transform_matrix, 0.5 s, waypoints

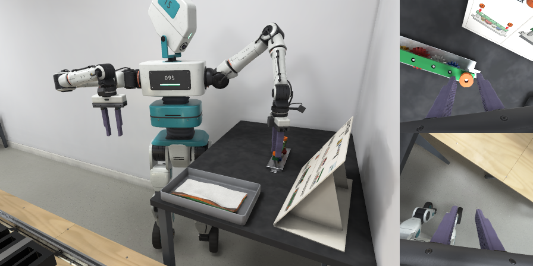R 382 -204 182, 0 -1 -100, 4 -100 1, 40. L 328 495 84, 0 0 -100, 99 12 0, 44. Base. Camera 1315 287 538, -93 -12 -35, -11 99 -3
right matrix: 0.999 0.039 0.003 0.382 0.039 -0.999 -0.007 -0.204 0.003 0.008 -1.000 0.182; gripper: 0.040
left matrix: -0.117 0.993 -0.002 0.328 0.993 0.117 0.003 0.495 0.003 -0.002 -1.000 0.084; gripper: 0.044
base: 0.000 0.000 0.000

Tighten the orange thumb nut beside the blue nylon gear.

right matrix: 0.999 0.039 0.004 0.382 0.039 -0.999 -0.007 -0.204 0.003 0.007 -1.000 0.183
left matrix: -0.841 0.541 0.000 0.328 0.541 0.841 -0.001 0.495 -0.001 -0.001 -1.000 0.084
